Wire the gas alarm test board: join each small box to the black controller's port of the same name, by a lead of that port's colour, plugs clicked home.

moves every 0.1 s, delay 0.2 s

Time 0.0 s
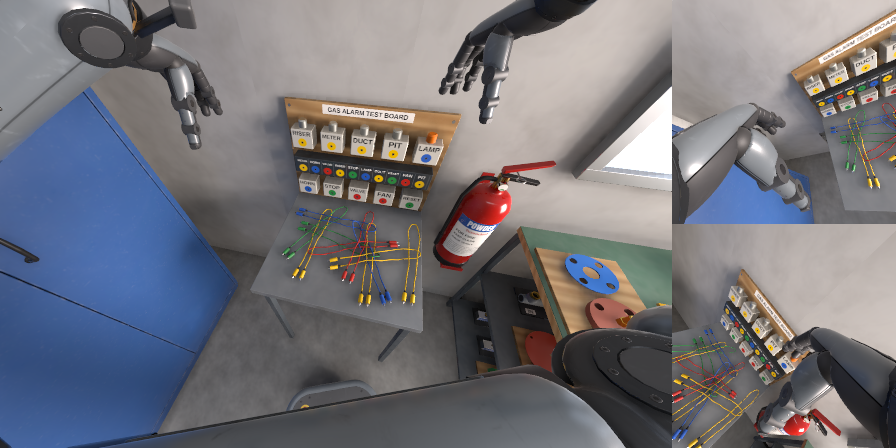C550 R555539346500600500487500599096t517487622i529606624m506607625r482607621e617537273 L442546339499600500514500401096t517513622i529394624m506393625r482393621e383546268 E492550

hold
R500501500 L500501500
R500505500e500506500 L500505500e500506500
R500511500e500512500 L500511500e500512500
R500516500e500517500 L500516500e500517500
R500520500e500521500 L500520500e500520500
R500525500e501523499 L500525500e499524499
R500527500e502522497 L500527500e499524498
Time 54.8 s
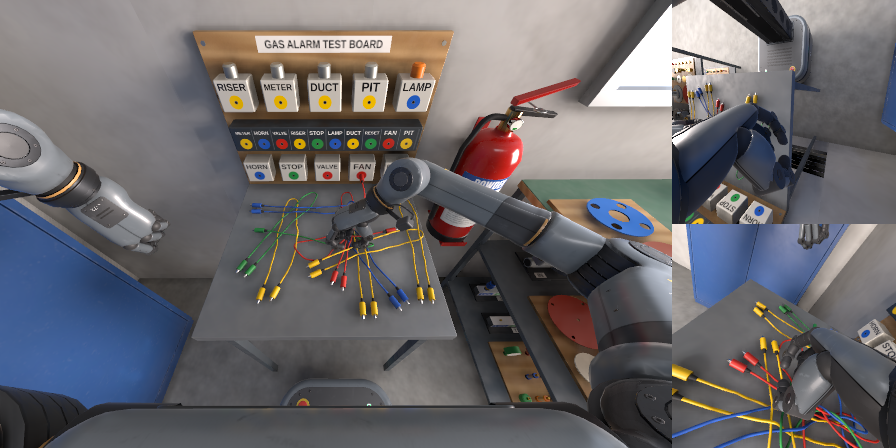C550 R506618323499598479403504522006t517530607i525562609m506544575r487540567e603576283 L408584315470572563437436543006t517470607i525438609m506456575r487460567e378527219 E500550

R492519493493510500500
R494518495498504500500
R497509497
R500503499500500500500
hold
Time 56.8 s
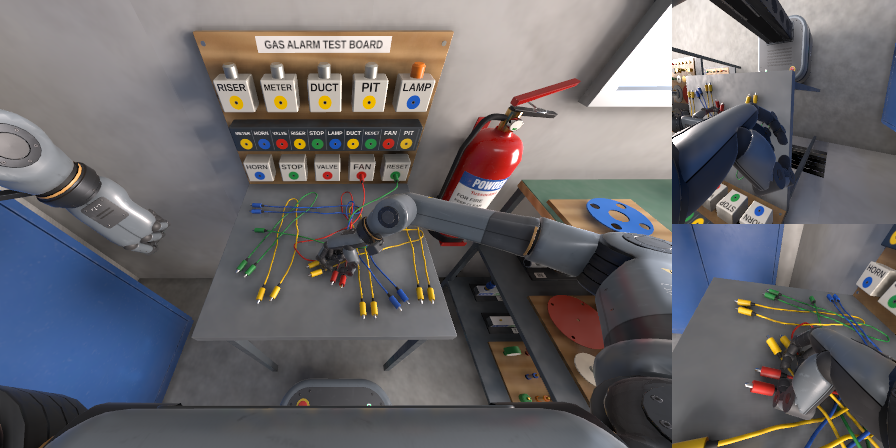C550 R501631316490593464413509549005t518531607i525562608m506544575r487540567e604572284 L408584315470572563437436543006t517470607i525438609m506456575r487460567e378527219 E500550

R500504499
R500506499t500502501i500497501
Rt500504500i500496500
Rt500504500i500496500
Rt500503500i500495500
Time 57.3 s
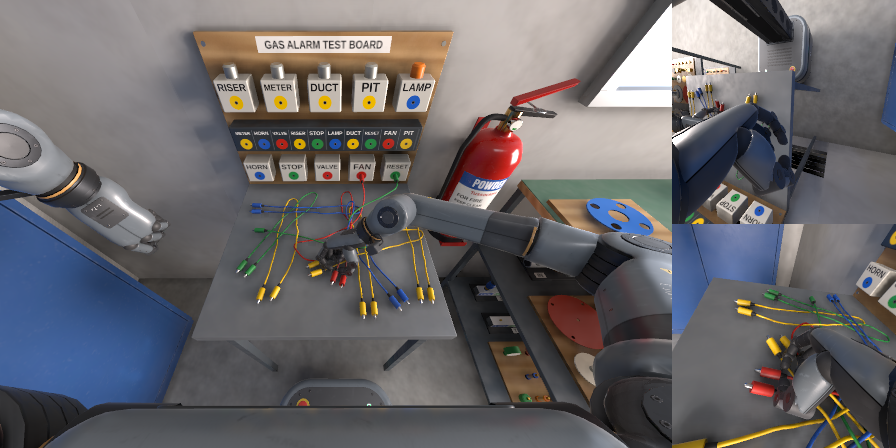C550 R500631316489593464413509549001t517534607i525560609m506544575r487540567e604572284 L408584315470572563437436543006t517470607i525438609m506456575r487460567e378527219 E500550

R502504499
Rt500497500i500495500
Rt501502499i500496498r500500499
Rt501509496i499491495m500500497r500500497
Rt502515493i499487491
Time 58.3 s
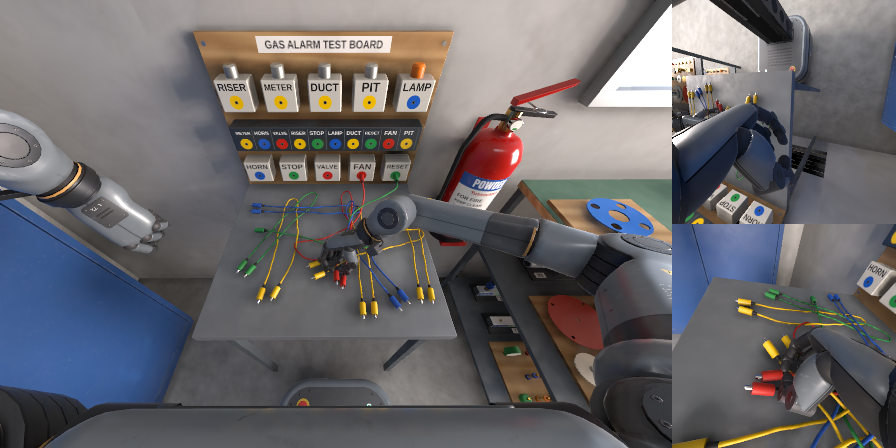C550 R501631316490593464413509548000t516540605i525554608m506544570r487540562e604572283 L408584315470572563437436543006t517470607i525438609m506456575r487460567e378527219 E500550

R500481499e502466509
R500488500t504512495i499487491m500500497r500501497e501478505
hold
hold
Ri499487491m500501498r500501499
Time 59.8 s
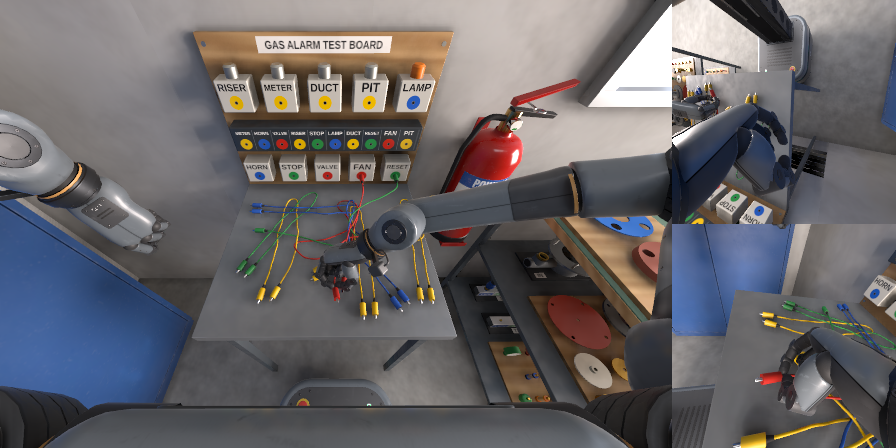C550 R499623299489593465413508549000t515539607i524553609m506544568r487541560e599532290 L408584315470572563437436544006t517470607i525438609m506456575r487460567e378527219 E500550

R496486480502497499500e485469499
R494481494507491498500e488473497
R493482514515481497500e490485500
R492487528520473497500e493498504
R493491533522470497500e494506507
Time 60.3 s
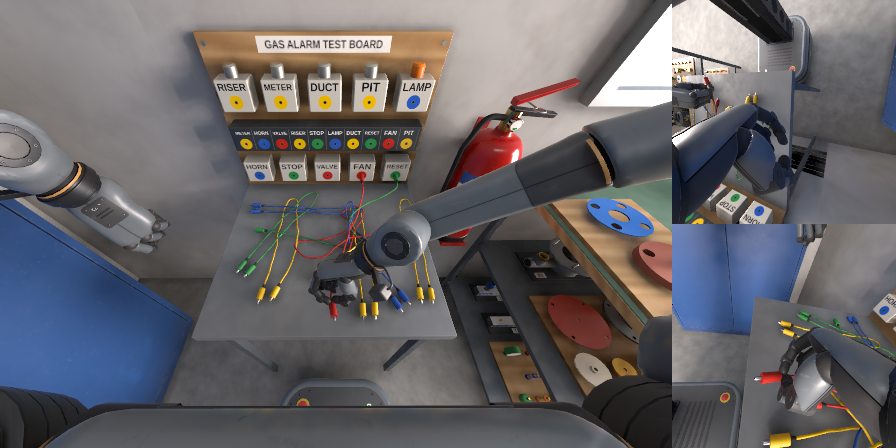C550 R497616294497597475407506536000t515539607i524553609m506543570r487541562e592517290 L408584315470572563437436543006t517470607i525438609m506456575r487460567e378527219 E500550

R495494532523470496500e494507507
R495496530523470496500e495510508
R495497528522469496500e496513508
R496498528522469496500
R497500528521469495500
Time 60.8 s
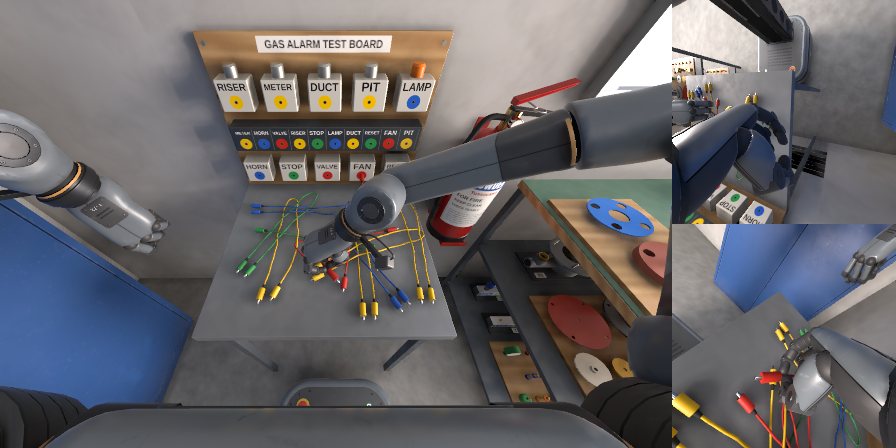C550 R494613312506598520402510481000t515539607i524553609m506543570r487541562e589522294 L408584315470572563437436543006t517470607i525438609m506456575r487460567e378527219 E500550

R498500528521469495500
R498501527521468495500
R498501528521468494500
R498502529520468494500
R499502530520467494500
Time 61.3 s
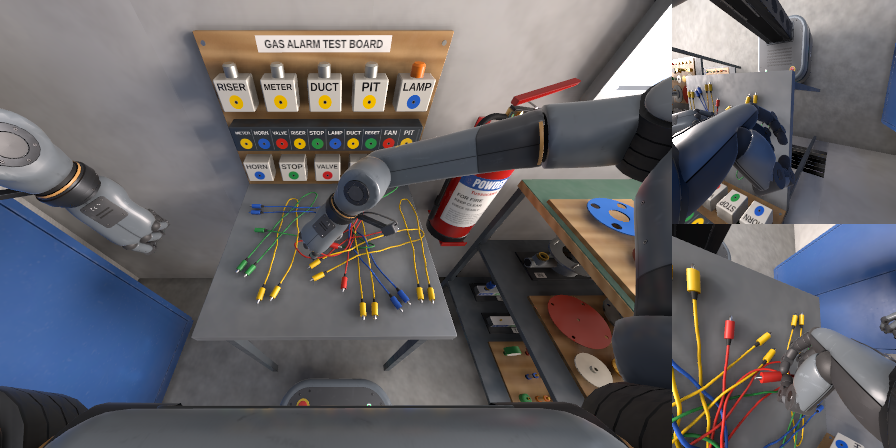C550 R492612329492582556430536438000t515539607i524553609m506543570r487541562e586528298 L408584315470572563437436543006t517470607i525438609m506456575r487460567e378527219 E500550

R499503531519467493500
R499502531518468493500
R499503534519467493500
R499503536518467493500
R498504537517468493500
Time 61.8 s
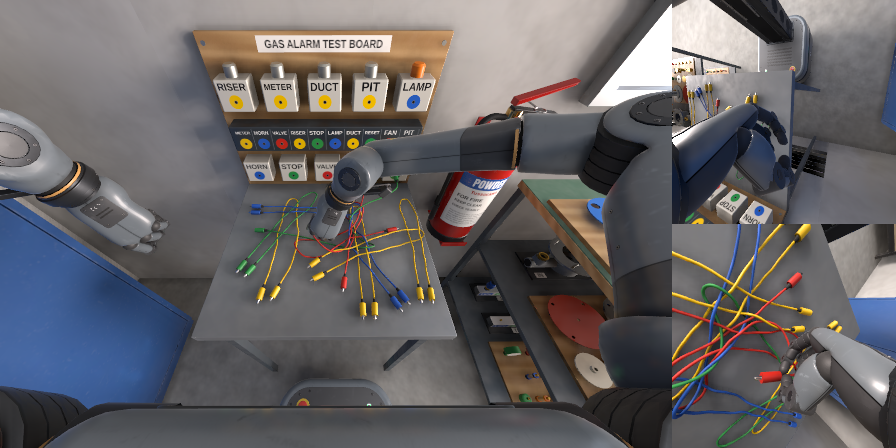C550 R490613347461562568482567428000t515539607i524553609m506543570r487541562e584535301 L408584315470572563437436543006t517470607i525438609m506456575r487460567e378527219 E500550

R498504538516469493500
R498503538512476495500
R498503539506488498500
R498503536e482511507
R498504529
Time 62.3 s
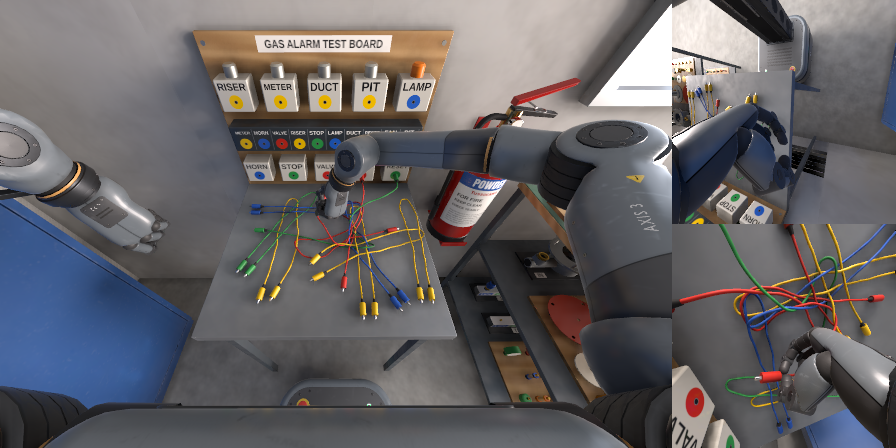C550 R489615368437553557520582446000t515539607i524553609m506543570r487541562e578545304 L408584315470572563437436543006t517470607i525438609m506456575r487460567e378527219 E500550

R499503520
R500501509
hold
hold
hold
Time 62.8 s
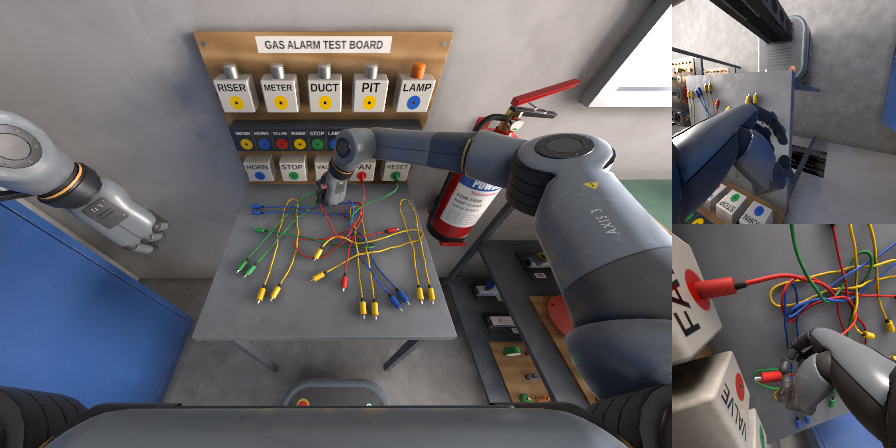C550 R488616377437553557520582446000t515539607i524553609m506543570r487541562e572548306 L408584315470572563437436544006t517470607i525438609m506456575r487460567e378527219 E500550

hold
R500499505501497498500
R500498508502494496500
R499499506502495497500
hold
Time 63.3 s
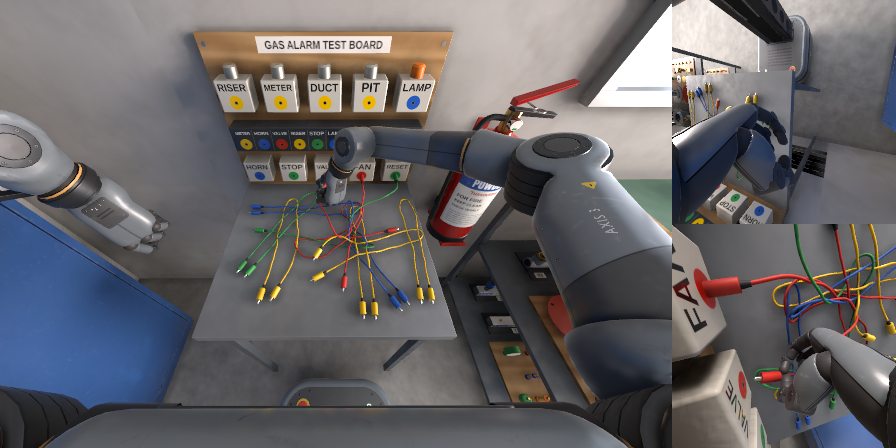C550 R488616379436554555525582448000t515539607i524553609m506543570r487541562e571548306 L408584315470572563437436543006t517470607i525438609m506456575r487460567e378527219 E500550

hold
hold
hold
hold
R500500501
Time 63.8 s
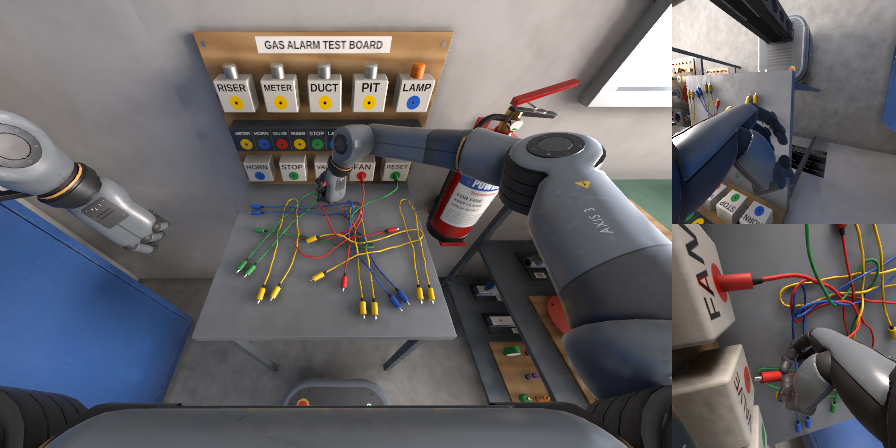C550 R488616379436554554526582449000t515539607i524553609m506543570r487541562e570548307 L408584315470572563437436543006t517470607i525438609m506456575r487460567e378527219 E500550

R500500502
R500500504
R500500505
R501499504
R502499503
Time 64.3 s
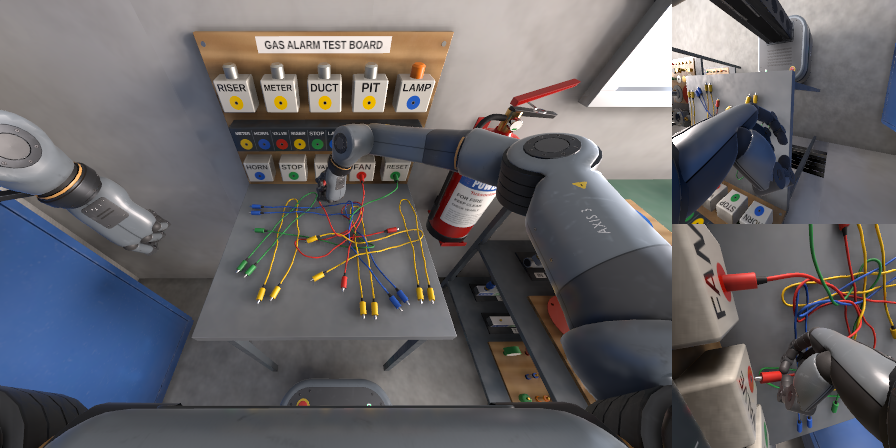C550 R488616381436554554526582449000t515539607i524553609m506543570r487541562e569549307 L408584315470572563437436543006t517470607i525438609m506456575r487460567e378527219 E500550

R503498502501499499500
R504498501502499499500
R505497501503499498500
R506496500504499498500
R507495500504500498500
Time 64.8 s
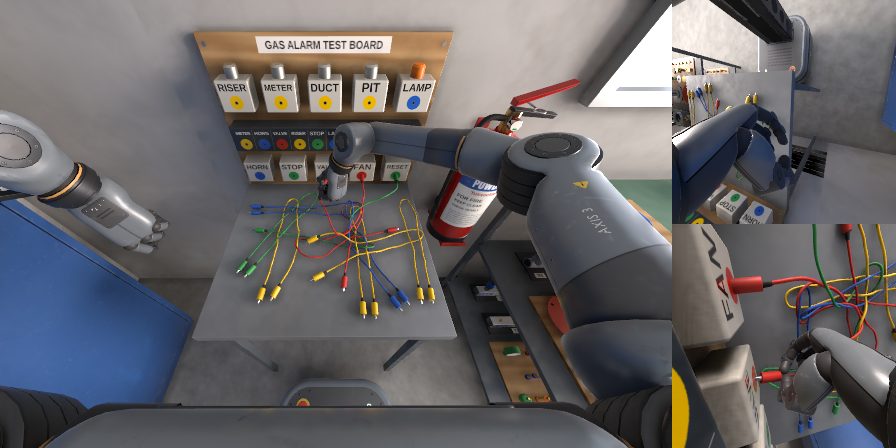C550 R490616381436554555529583452000t515539607i524553609m506543570r487541562e570548307 L408584315470572563437436543006t517470607i525438609m506456575r487460567e378527219 E500550

R507494501503500498500t503506497i500494496
R506494501503499498500
R505494502504499498500t503507497i499492496m500501499r500500499
hold
Rt503508496i499491495m500501498r500500498
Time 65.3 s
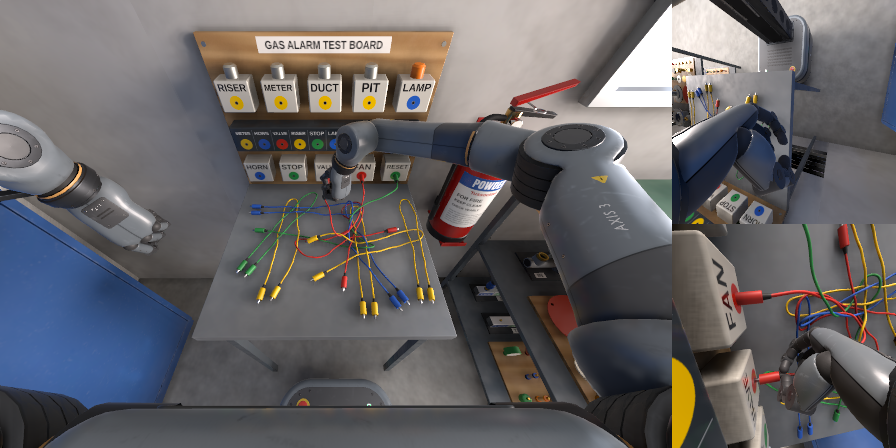C550 R492613380437553557532584457000t515539607i525554609m506543570r487541562e573544306 L408584315470572563437436543006t517470607i525438609m506456575r487460567e378527219 E500550

hold
Rt503509495i499489494m500500498
hold
R500496504t504510494i499488493r500501499
R499495505
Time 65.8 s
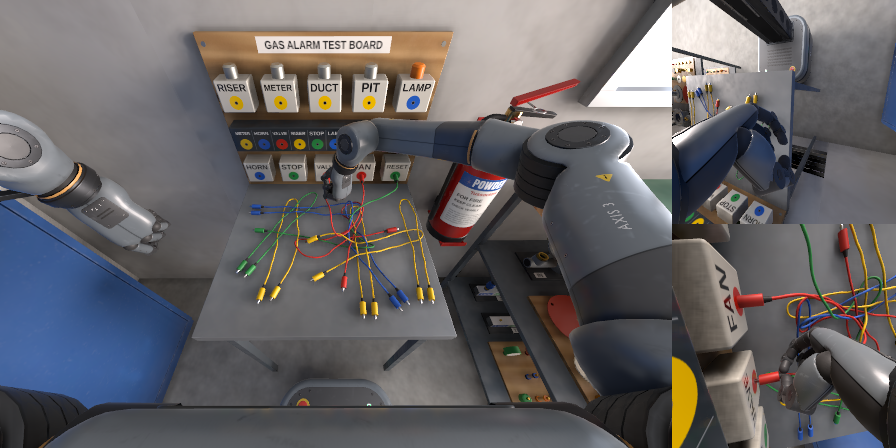C550 R493613380437553557533584457000t515539608i525554610m506544567r487541560e573544306 L408584315470572563437436543006t517470607i525438609m506456575r487460567e378527219 E500550

R499494508t504512494i499487492m500500499r500501498
R499495510t503509495i499490494r500500499
R499495510t503505497i499493496
R500495511t503503498i500494497m500500502r500499502
R499496512
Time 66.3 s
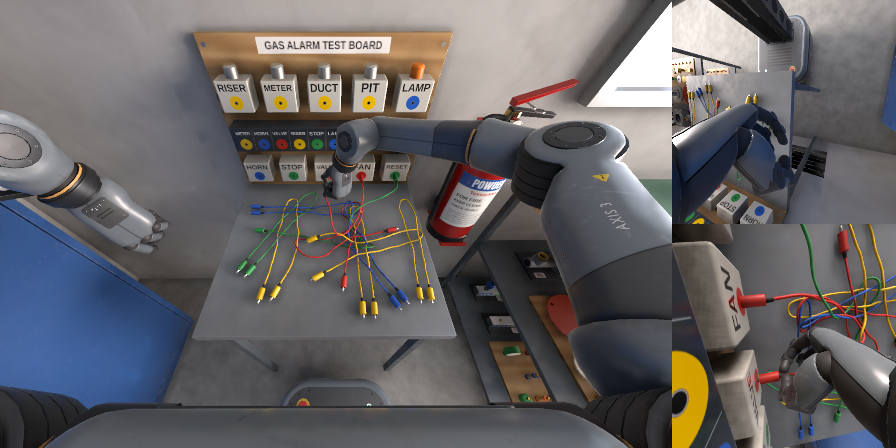C550 R493612382437554557533584457000t515540607i525555609m506544566r487542559e572544306 L408584315470572563437436543006t517470607i525438609m506456575r487460567e378527220 E500550

R498497512m500500503r500499503
R497499511
hold
R500499505
R501498501
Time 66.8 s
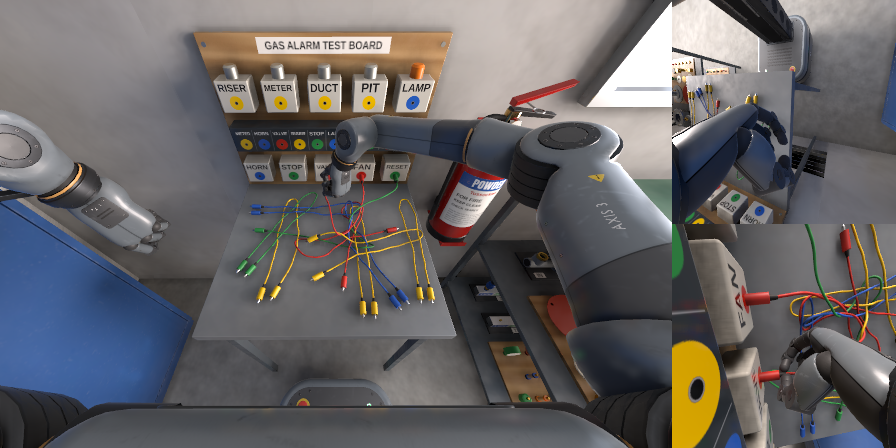C550 R492612383437553557533584457000t516540607i525556609m506544569r487541562e571545307 L408584315470572563437436543006t517470607i525438609m506456575r487460567e378527219 E500550

R500498500
R500498499
R500498499
hold
hold
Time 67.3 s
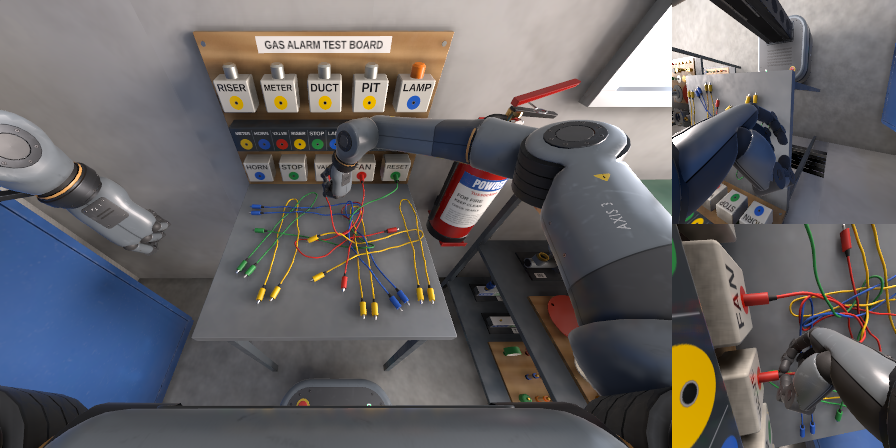C550 R493612382437553557532585458000t516539608i525555609m506544570r487541562e572544306 L408584315470572563437436544006t517470607i525438609m506456575r487460567e378527219 E500550

Rm500499501r500500501
Rt501499499i500500499m500499503r500500502
R500499500t501493500i501506499m500500504r500500504
Rt501491501i501508500m500500504r500500504
Rt501492500i501508500
Rt500496500i500504500
Ri500501500
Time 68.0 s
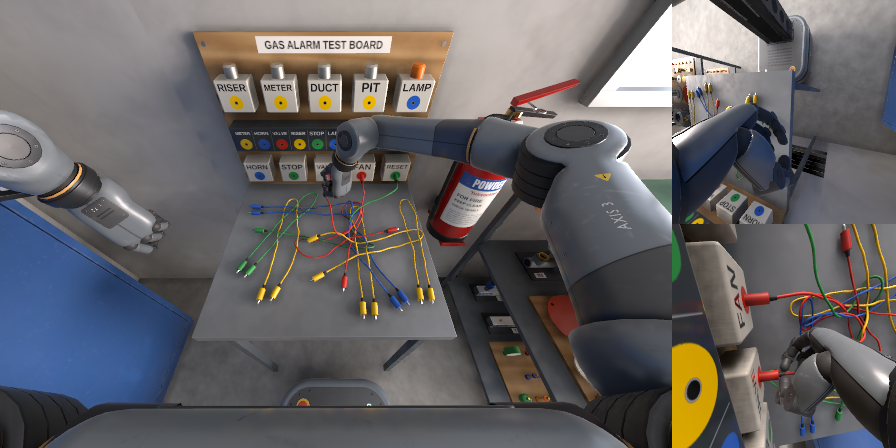C550 R492612382437552558532585458003t517533608i525561609m506544574r487541566e572544306 L408584315470572563437436543006t517470607i525438609m506456575r487460567e378527219 E500550

R500500500
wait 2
R502499498
R504497495
R507494490
R509492483
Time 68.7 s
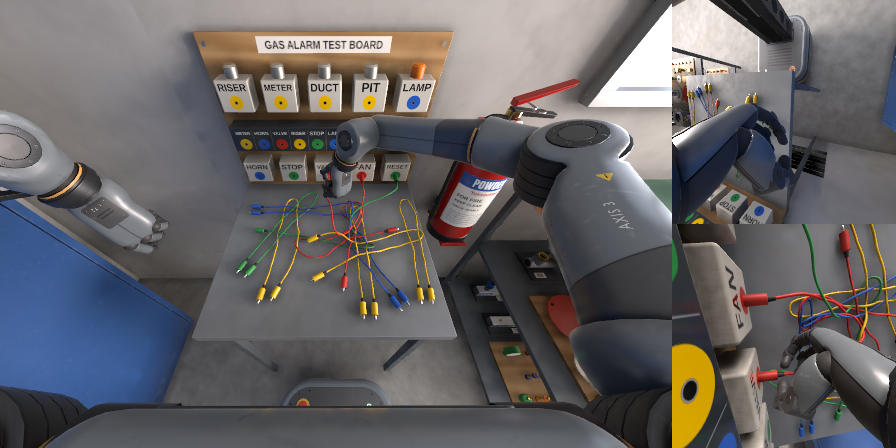C550 R493611381437553557532585458007t517530608i525563609m506543575r487541567e574543305 L408584315470572563437436544006t517470607i525438609m506456575r487460567e378527219 E500550

R508490477501497499500
R505489473502492497500
R501490474505485495500
R500493478509475492500
R500497483510469491500e507491495
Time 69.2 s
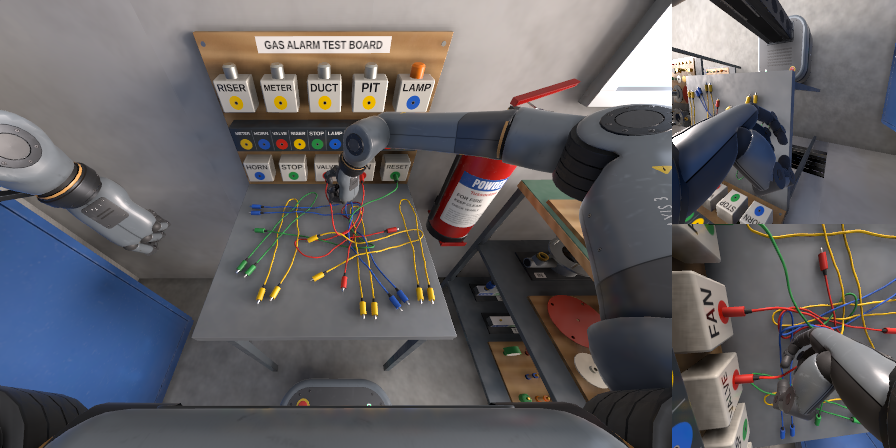C550 R496606368433553552541585467007t517530608i525563609m506543575r487541567e583537301 L408584315470572563437436543006t517470607i525438609m506456575r487460567e378527219 E500550

R499499485511467490500e506494496
R498501486512467490500e505498497
R499503486512467490500
R498504487512468490500
R497505488512467490500
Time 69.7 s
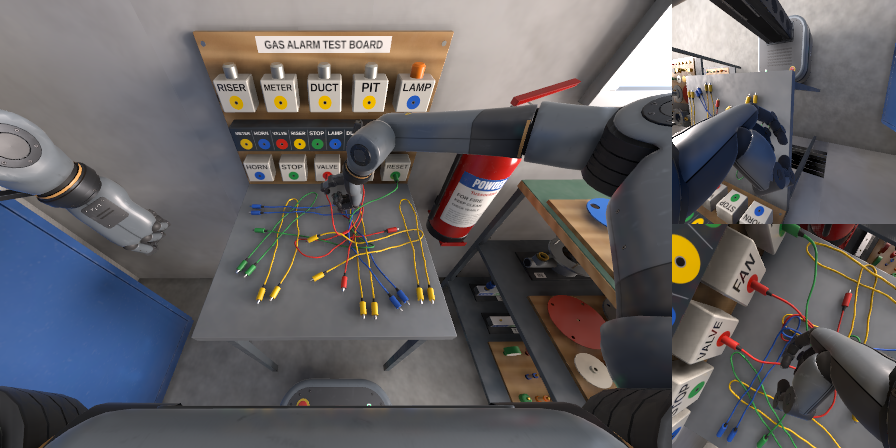C550 R495606359422559518562577518007t517530608i525563609m506543575r487541567e587534299 L408584315470572563437436544006t517470607i525438609m506456575r487460567e378527219 E500550

R497506489513467490500
R497507489513468490500
R496509490513468489500
R496510491514468489500
R495511491514468489500e495497502
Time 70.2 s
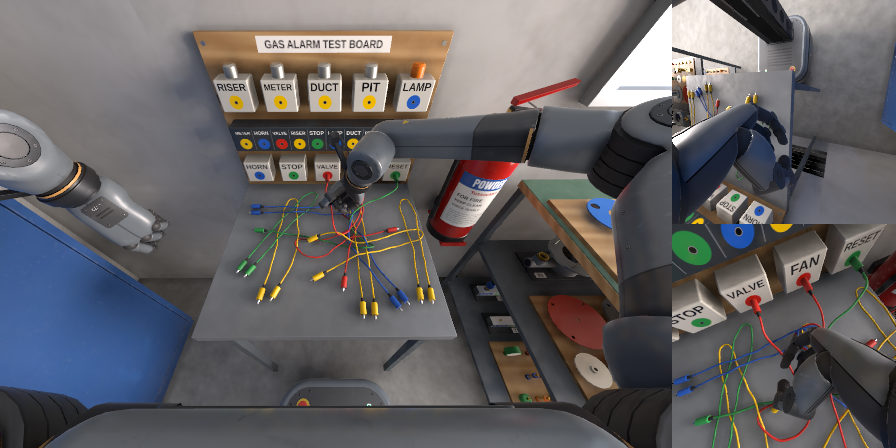C550 R494610351434574488548554570007t517530608i525563609m506543575r487541567e587534299 L408584315470572563437436543006t517470607i525438609m506456575r487460567e378527219 E500550

R495512491514469489500
R496513492515470489500
R497515493514471489500
R497514495513474490500
R496514496512478492500
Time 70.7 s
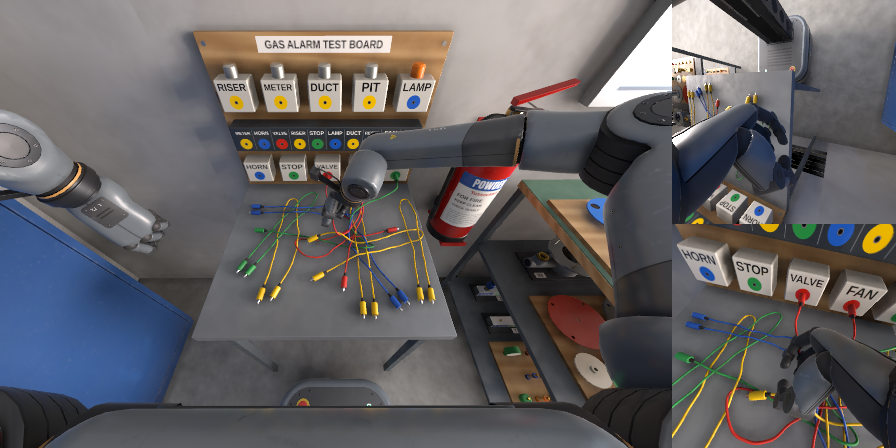C550 R492618347463590479505524597007t517530608i525563609m506543575r487541567e584534300 L408584315470572563437436543006t517470607i525438609m506456575r487460567e378527219 E500550

R497514496510483493500
R499516497506489495500
R499513498503494498500
hold
hold
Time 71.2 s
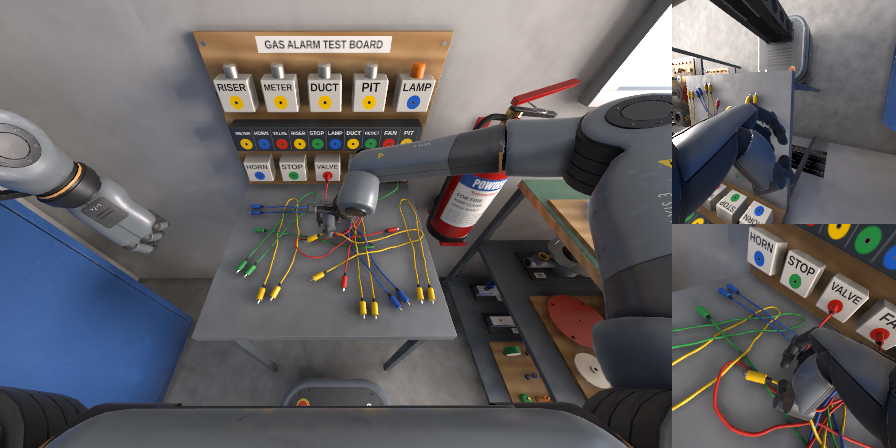C550 R492626345478597485479510597007t517530608i525563609m506544575r487541567e581536302 L408584315470572563437436544006t517470607i525438609m506456575r487460567e378527219 E500550

R500500500
Rm500500501
R499502499500504500500
R497504497500511500500
R496505496500515500500
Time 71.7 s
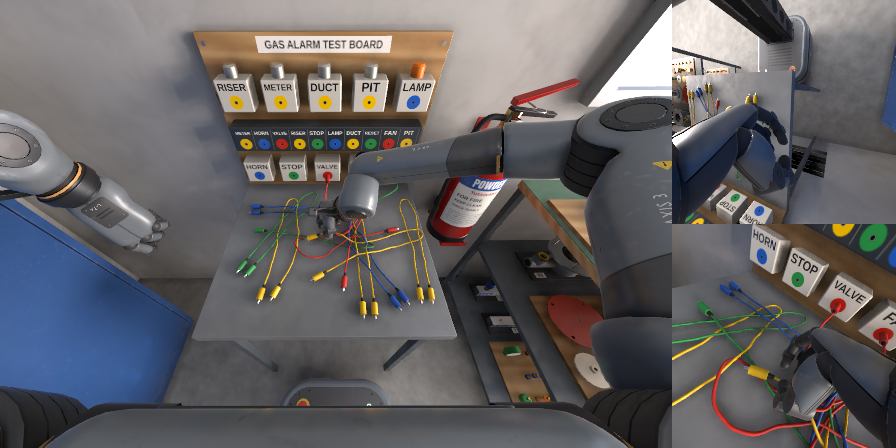C550 R491627345478597486481510598007t517530608i525563609m506544575r487541567e581536302 L408584315470572563437436544006t517470607i525438609m506456575r487460567e378527219 E500550

R495506497500516499500
R495508497500513500500m500500499
R497510498e489504504
R498511499500502500500
R499511500
